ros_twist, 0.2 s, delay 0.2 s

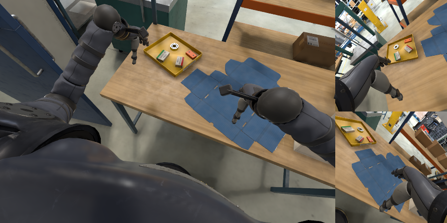R 426 -116 1085, 0 0 -100, 100 0 0, 96, tips 15 -12 123, 21 106 124, 4 106 125, -13 107 122, -28 104 102. L 537 322 1085, 0 0 -100, -100 0 0, 96, tips 15 12 123, 21 -106 124, 4 -106 125, -13 -107 122, -28 -104 102. Base. Head 22 64. Camera 108 23 1539, 41 16 -90, 37 -93 0

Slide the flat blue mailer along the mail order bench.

right_twist: {linear: {x: -0.003, y: -0.001, z: -0.087}, angular: {x: 0.00, y: 0.00, z: 0.00}}
right_gripper: {position: 0.096}
right_thumb: {thumb_x: 0.000, thumb_y: 0.000, thumb_z: 0.000}
right_index: {index_x: 0.000, index_y: 0.000, index_z: 0.000}
right_middle: {middle_x: 0.000, middle_y: 0.000, middle_z: 0.000}
right_ring: {ring_x: 0.000, ring_y: 0.000, ring_z: 0.000}
right_little: {little_x: 0.000, little_y: 0.000, little_z: 0.000}
left_twist: {linear: {x: 0.002, y: 0.001, z: -0.083}, angular: {x: 0.00, y: 0.00, z: 0.00}}
left_gripper: {position: 0.096}
left_thumb: {thumb_x: 0.000, thumb_y: 0.000, thumb_z: 0.000}
left_index: {index_x: 0.000, index_y: 0.000, index_z: 0.000}
left_middle: {middle_x: 0.000, middle_y: 0.000, middle_z: 0.000}
left_ring: {ring_x: 0.000, ring_y: 0.000, ring_z: 0.000}
left_little: {little_x: 0.000, little_y: 0.000, little_z: 0.000}
cmd_vel: {linear: {x: 0.000, y: 0.000}, angular: {z: 0.00}}
head: {pan: 0.00, tilt: 0.00}
